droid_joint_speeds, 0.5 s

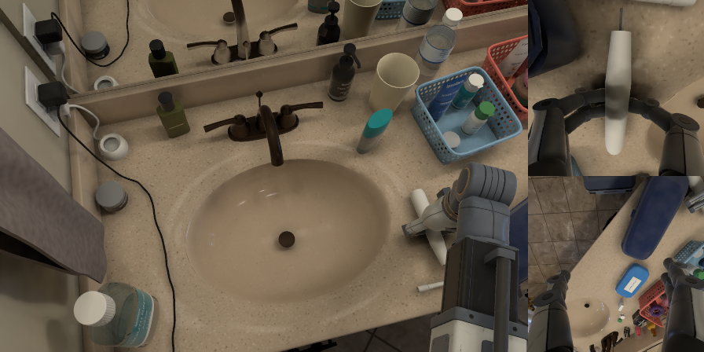R joints -18 107 268 0 -107 -72, 676 38 253, 0 0 -100, 0 100 0, 126, tips 0 -75 146, 12 74 147, -12 74 147. L joints 16 84 81 0 -84 -61, 531 305 4, 0 0 -100, -70 71 0, 19, tips 0 20 128, 12 -17 129, -12 -17 130. Torso joints 679. Camera 168 460 859, 31 20 -93, 53 -85 -1

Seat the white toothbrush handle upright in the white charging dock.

[0.00, 0.00, 0.000, 0.00, 0.00, 0.00, 0.00, 0.000, 0.000, 0.000, 0.000, 0.000, 0.000, 0.000, 0.000, 0.000, 0.02, 0.18, -0.042, 0.01, -0.09, 0.15, 0.96, 0.000, 0.000, 0.000, 0.000, 0.000, 0.000, 0.000, 0.000, 0.000, 0.000]
